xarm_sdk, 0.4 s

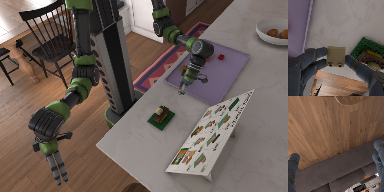R 386 -744 183, 27 -40 -88, 95 -6 32, 126, tips 0 -75 146, 12 74 147, -12 74 147. L 541 -93 117, -25 -8 -97, 32 -95 -1, 27, tips 0 22 145, 12 -22 146, -12 -22 146. Base. Camera 827 -681 872, -43 45 -78, 78 63 -7
right.set_servo_cartesian([386.5, -744.1, 183.5, 159.9, 20.9, 78.6])
right.set_gripper_position(850)
right.move_thumb(0.0, -74.9, 145.6)
right.move_index(11.5, 73.7, 146.7)
right.move_middle(-11.5, 73.7, 146.7)
left.set_servo_cartesian([541.5, -93.5, 116.9, -179.6, 15.0, 19.0])
left.set_gripper_position(180)
left.move_thumb(0.0, 21.8, 144.9)
left.move_index(11.5, -22.5, 146.3)
left.move_middle(-11.5, -21.5, 146.4)
base.move(0.0, 0.0, 0.0)

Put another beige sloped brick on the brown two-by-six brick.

right.set_servo_cartesian([386.4, -744.2, 183.4, 159.9, 20.9, 78.7])
right.move_index(11.5, 73.6, 146.8)
right.move_middle(-11.5, 73.6, 146.8)
left.set_servo_cartesian([537.2, -205.6, 115.3, -179.9, 15.3, 5.3])
left.set_gripper_position(80)
left.move_thumb(0.0, 6.7, 139.9)
left.move_index(11.5, -10.5, 142.3)
left.move_middle(-11.5, -8.5, 142.5)
base.move(-0.1, 0.1, 0.0)
